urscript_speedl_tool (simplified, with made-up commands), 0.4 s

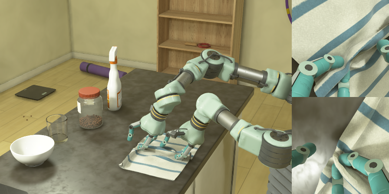R -18 820 1471, -39 90 18, 81 43 -40, 29, tips 0 -50 146, 9 0 145, -8 -1 145. L 117 822 1407, -39 90 19, -81 -43 39, 42, tips 0 69 147, 9 3 144, -8 3 144. Camera 833, 0 39 92, 100 0 0

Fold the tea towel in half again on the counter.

right: speedl(in_tool([-0.025, -0.062, -0.128, 0.01, -0.05, 0.00]), a=5)
right: rq_move(230)
right: set_thumb([0.000, 0.000, 0.000])
right: set_index([0.000, 0.000, 0.000])
right: set_middle([0.000, 0.000, 0.000])
left: speedl(in_tool([0.028, 0.078, -0.121, -0.03, 0.01, -0.02]), a=5)
left: rq_move(207)
left: set_thumb([0.000, 0.000, 0.000])
left: set_index([0.000, 0.000, 0.000])
left: set_middle([0.000, 0.000, 0.000])
